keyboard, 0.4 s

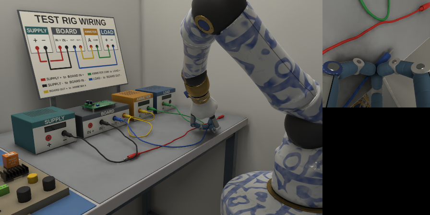R 172 307 917, 30 83 48, 95 -28 -12, 4, tips 0 -10 133, 9 5 130, -8 6 133. Base. Camera 323, 0 25 97, 100 0 0

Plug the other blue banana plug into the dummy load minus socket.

> a15 r36 w50 q15 x4 thumb 0 3 -2 index -3 -2 -2 middle 4 -3 -2
